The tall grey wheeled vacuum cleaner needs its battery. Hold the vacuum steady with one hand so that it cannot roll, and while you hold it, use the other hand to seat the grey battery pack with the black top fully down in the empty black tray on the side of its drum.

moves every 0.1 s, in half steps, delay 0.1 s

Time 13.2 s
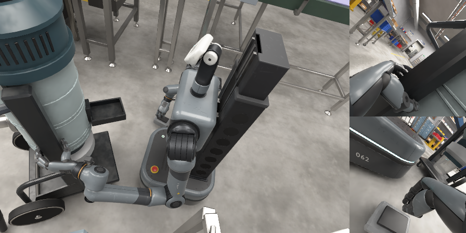C552 R531818490500600500450500414001t517539624i524553625m506560625r486567621e598712480 L411695346446500584584500554065t517495624i527413625m506413624r484412621e538732316

R504506509t500484500i502517500m500512500r499507500
R505508513500496500500t500482500i502517499m500514500r499514500
R505508515500496500500t500482500i502517499m500516500r499515500
R507508517500496500500t500482500i502518500m500517500r499516500
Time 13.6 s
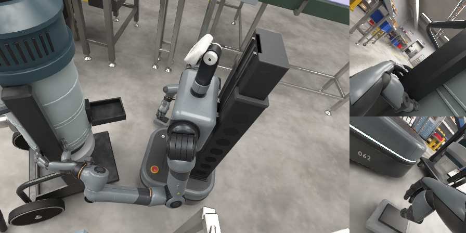C552 R532819492500600500451500413030t517524624i526570625m506570625r485571621e597712481 L411695346446500584584500554065t517495624i527413625m506413624r484412621e538732316

R505508517500496500500t500482500i502517500m500519500r499516500
R505506515500496500500t500482500i502516500m500518500r499516500
R504508511500496500500t500483499i501513500m500518500r498517500
R503522506t500487497i501510499m500514499r499515500
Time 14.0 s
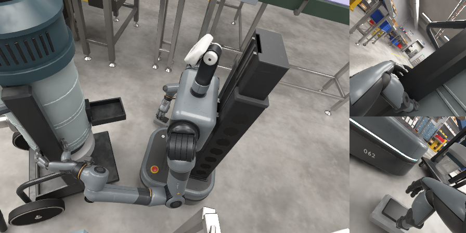C552 R533821495500600500454500411076t517500624i528593625m506593625r483592621e595713483 L411695346446500584584500554065t517495624i527413625m506413624r484412621e538732316

R500538502t500492498i501508498 Lt504461493r500506500
R500548500
R500554498m500501500
R500554498
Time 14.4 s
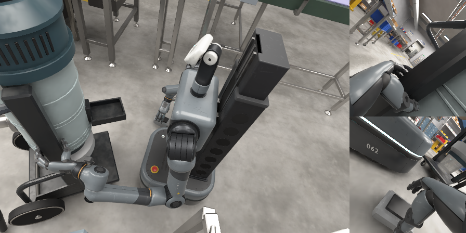C552 R533829496500600500455500411096t516487622i529605624m506607624r482607621e589717482 L411695346446500584584500554065t517495624i527413625m506413624r484412621e538732316

R500552500
R500542500
R500528500
R500514500
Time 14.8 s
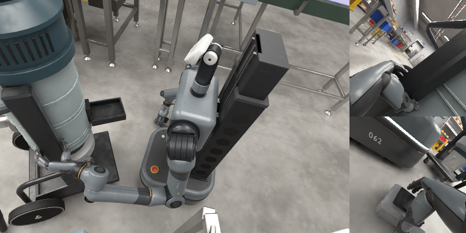C552 R533840496500600500455500411096t516487622i529606623m506607624r482607621e580723481 L411695346446500584584500554065t517495624i527413625m506413624r484412621e538732316

hold
hold
hold
Rt500505501i499490501m500495500r500495500
hold
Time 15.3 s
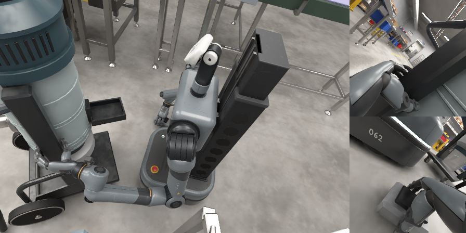C552 R533842496500600500455500411096t516487622i529606623m506607624r482607621e578724481 L411695346446500584584500554065t517495624i527413625m506413624r484412621e538732316

Rt500505501m500495500
Rt500508501i499494500m500494500r500496500
Rt500508501i499493500m500494500
Rt500501500i499493500m500494500r500496500
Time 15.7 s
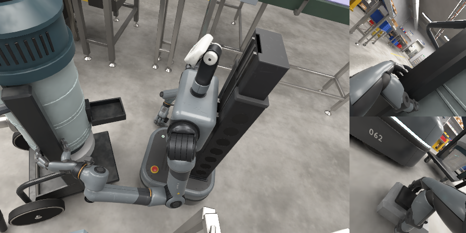C552 R533842496500600500455500411088t517494623i528595624m506600624r483601621e578723481 L411695346446500584584500554065t517495624i527413625m506413624r484412621e538732316

Rt500499500i500499500m500494500r500496500
Rm500495500r500496500
Rm500495500r500496500
Rm500495500r500496500
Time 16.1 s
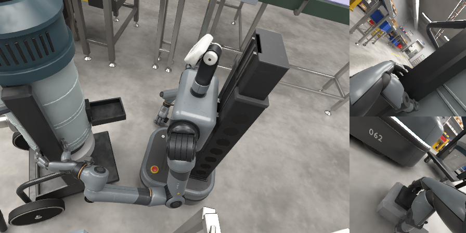C552 R533842496500600500455500411082t516494623i528592624m506593624r483596621e578723481 L411695346446500584584500554065t517495624i527413625m506413624r484412621e538732316

Rt500508501i500495500m500498500r501494500
Rt501524502i499486501m500495500r501492500
Rt502538500i498479500m500490500
Rt502541498i498476499m500488499
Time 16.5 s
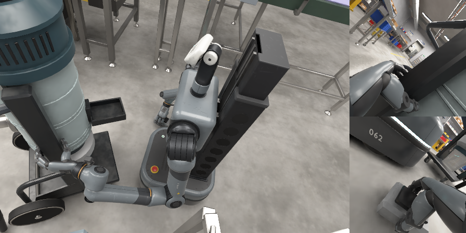C552 R533841496500600500455500411076t517499624i528591625m506591624r483591621e578723481 L411695346446500584584500554065t517495624i527413625m506413624r484412621e538732316

R500494498t502539498m500487499
R498482498
R496460499
R490436502500498500500i498475498
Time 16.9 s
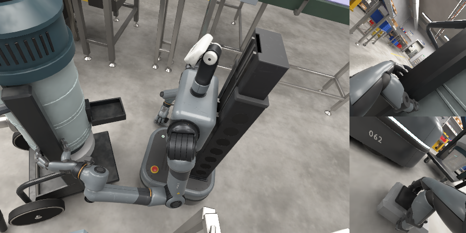C552 R533840495500600500455500411074t516500624i528591625m506591625r483591621e579723481 L411695346446500584584500554065t517495624i527413625m506413624r484412621e538732316

R487424498500496500500
R483410497
R483418495500496502500
R485440497
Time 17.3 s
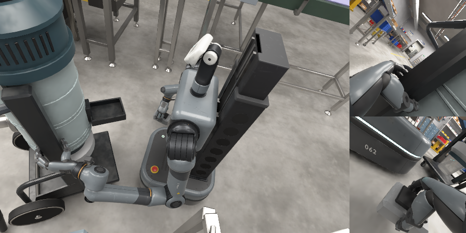C552 R530823495501600500457500410074t516500624i528591625m506591625r483591621e590716483 L411695346446500584584500554065t517495624i527413625m506413624r484412621e538732316

R489464498
R494480499
hold
hold
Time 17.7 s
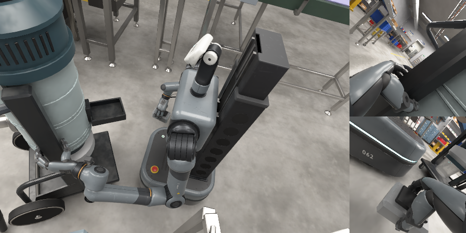C552 R529818494500600500458500409074t516500624i528591625m506591625r483591621e594713484 L411695346446500584584500554065t517495624i527413625m506413624r484412621e538732316

R491476498500498500500
R483454495500496500500
R472426493500494500500
R468408490500492500500
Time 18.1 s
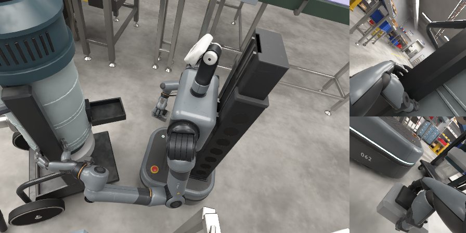C552 R526812494500600500460500408074t516500624i528591625m506591625r483591621e595711485 L411695346446500584584500554065t517495624i527413625m506413624r484412621e538732316

R461398487500492502500
R461398485500492502500
R456396484498490500500
R456396482498490500500
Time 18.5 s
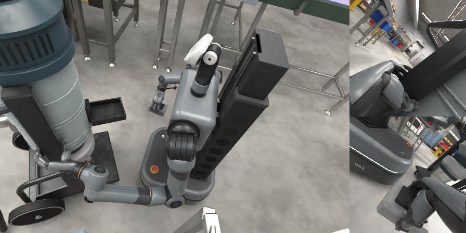C552 R518791491500600500466500406074t516500624i528591625m506591625r483591621e598705489 L411695346446500584584500554065t517495624i527413625m506413624r484412621e538732316

R456396482500490500500
R458398479500490500500
R456398480500490502500
R455398478498490500500
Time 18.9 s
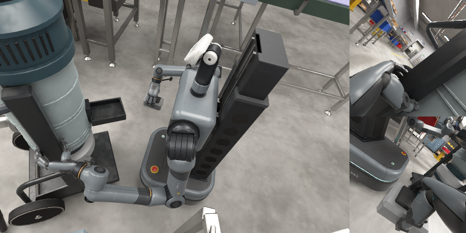C552 R508770486500600500473500404074t516500624i528591625m506591625r483591621e596700495 L411695346446500584584500554065t517495624i527413625m506413624r484412621e538732316

R455400476500490500500 Lt505460493i499522498m500512499r499506500
R454400472500490500500
R456400472500490500500
R458400471500490500500
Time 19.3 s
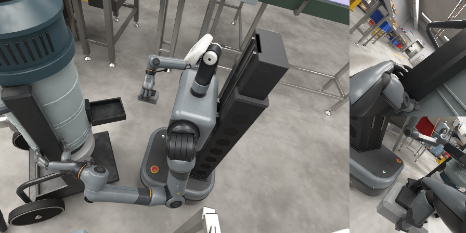C552 R498749480500600500481500402074t516500624i528591625m506591625r483591621e589698502 L411695346446500584584500554065t517495624i527413624m506413625r484412621e538732316

R457400467498490502500
R457400465498488502500
R457402463500488500500
R458404459500488500500
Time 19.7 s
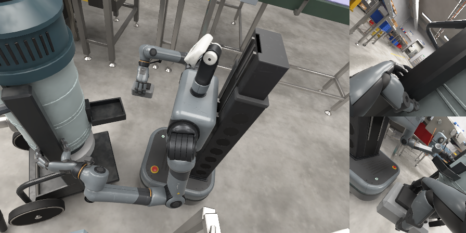C552 R489728473500600500489500401074t516500624i528591625m506591625r483591621e576697509 L411695346446500584584500554065t517495624i527413624m506413625r484412621e538732316

R459404457498488500500
R459406455498488500500
R458406451500488502500
R461408444500486502500
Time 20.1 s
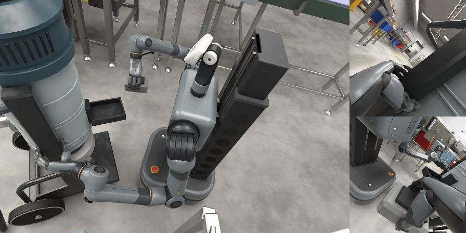C552 R480709463501600500499500400074t516500624i528591625m506591625r483591621e557692515 L411695346446500584584500554065t517495624i527413624m506413625r484412621e538732316

R462412440498486502500
R462416436498486502500 Li499522498r499506500
R463420430498484502500 Li499522498r499506500
R465424421498484502500 Li499522498r499506500
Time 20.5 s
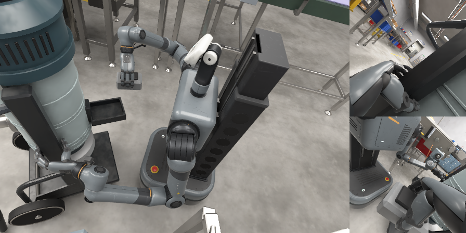C552 R472692450500600500510500401074t516500624i528591625m506591625r483591621e535685516 L411695346446500584584500554065t518495624i527413624m506413625r484412621e538732316

R468434414498482502500 Li499522498r499506500
R469444410498482502500 Lt504460493i499522498r499506500
R470456404498482502500 Li499522498r499506500
R471470400498482502500 Li499522498r499506500
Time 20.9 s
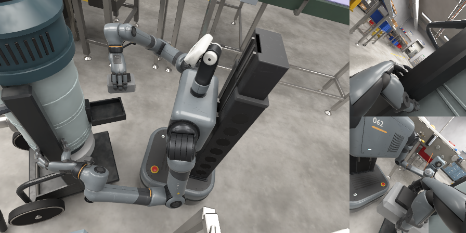C552 R464680431501600500524500403074t516500624i528591625m506591625r483591621e511680508 L411695346446500584584500554065t517495624i527413624m506413625r484412621e538732316

R470490402498484502500 Li499522498r499506500
R467504412498486502500 Li499522498r499506500
R470510434498490502500 Li499522498r499506500
R474510460498494502500 Li499522498r499506500
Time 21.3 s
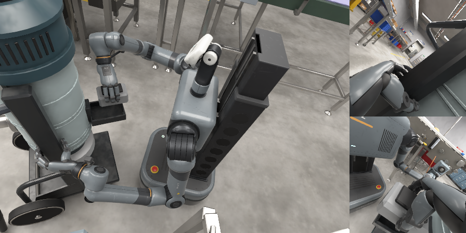C552 R458680411501600501535500406074t516500624i528591625m506591625r483591621e494677493 L411695346446500584584500554065t517495624i527413624m506413625r484412621e538732316

R483504483 Li499522498r499506500
Li499522498r499506500
Li499522498r499506500
Li499522498r499506500
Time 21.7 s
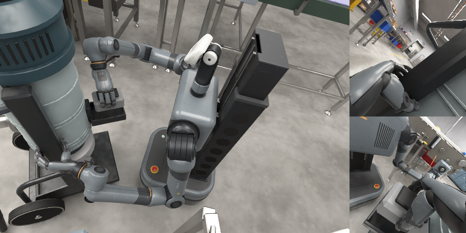C552 R455683407501600500537500407074t516500624i528591625m506591625r483591621e490678488 L411695346446500584584500554065t517495624i527413624m506413625r484412621e538732316

R500494500 Li499522498r499506500
R493508497498500502500 Li499522498r499506500
R487524494496500503500t502537498i498475498m500487498r500493500 Li499522498r499506500
R486534492496502501500 Li499522498r499506500
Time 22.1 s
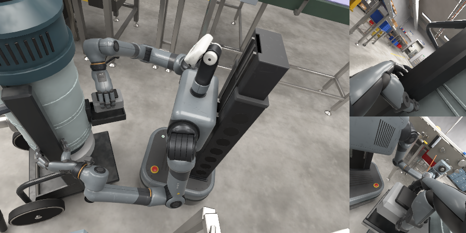C552 R453685407500600499537500407074t516500624i528591625m506591625r483591621e491678489 L411695346446500584584500554065t517495624i527413624m506413625r484412621e538732316

R491538494 Li499522498r499505500
R497536496 Li499522498r499505500
R500532500 Li499522498r499506500
R502522500 Li499522498r499506500
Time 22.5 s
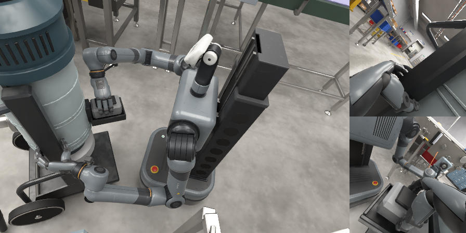C552 R451695406500600498536498407074t516500624i528591625m506591625r483591621e492683488 L411695346446500584584500554065t517495624i527413624m506413625r484412621e538732316

R502514500 Li499522498r499506500
R502510500 Li499522498r499505500
R500508500 Li499522498r499505500
R500506502498500500500 Li499522498r499506500
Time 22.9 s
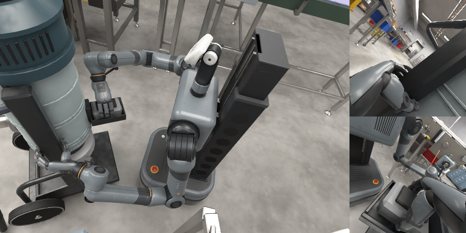C552 R452699405499600498536499407074t516500624i528591625m506591625r483591621e494686489 L411695346446500584584500554065t517495624i527413624m506413625r484412621e538732316

R500506502 Li499522498r499506500
Lt503460493i499522498r499506500
Li499522498r499506500
R500516502t501528500i499482500m500490499r500495500 Li499522498r499506500
R500514502t500509501i500494500m500497500r500498500 Li499522498r499506500
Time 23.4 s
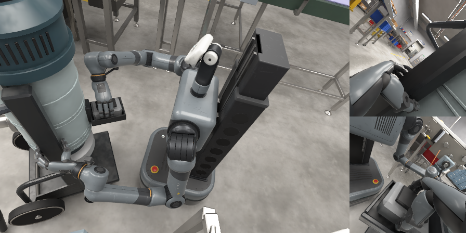C552 R452699405498600498536499407074t516500624i528591625m506591625r483591621e494686489 L411695346446500584584500554065t517495624i527413624m506413625r484412621e538732316

R500512502t500499500i500501500m500501500r500501500 Li499522498r499506500
Rt500499500i500501500m500501500r500501500 Li499522498r499506500
Rt500499500i500502500m500502500r500502500 Li499522498r499506500
Rt500499500i500502500m500503500r500503500 Li499522498r499506500
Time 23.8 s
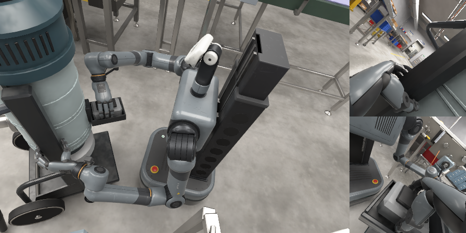C552 R452700405499600497536498407079t516497623i528593624m506592624r483593621e494687489 L411695346446500584584500554065t517495624i527413624m506413625r484412621e538732316

R500506500t500495500i501507500m500509500r499507500 Li499522498r499505500
R500496500t501490498i501510500m500517500r499508500 Li499522498r499505500
R500482500t501487497i501508500m500520500r499511500 Li499522498r499506500
R500460502t501486496i501506499m500509500r499507500 Li499522498r499506500
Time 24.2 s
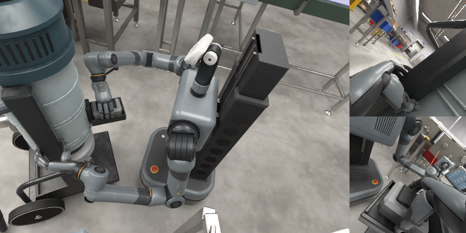C552 R452699405499600497536497407094t517493623i529603624m506605625r483601621e494687489 L411695346446500584584500554065t517495624i527413624m506413625r484412621e538732316

R500444502502500500500t500496499i500502499m500499500 Li499522498r499505500
R500442502t500501500 Lt504460493i499522498r499505500
R500448500t500503501 Li499522498r499505500
R500462500 Li499522498r499506500
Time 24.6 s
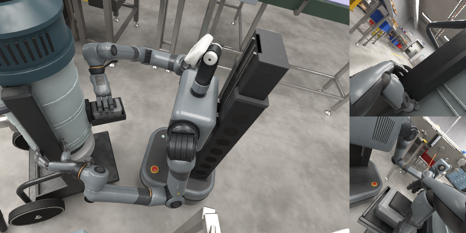C552 R452687406499600497536498407096t517486621i529606623m506607625r482607621e491681488 L411695346446500584584500554065t517495624i527413624m506413625r484412621e538732316

R500478500 Li499522498r499506500
R500490500 Li499522498r499505500
R500496500 Li499522498r499505500
Li499522498r499505500
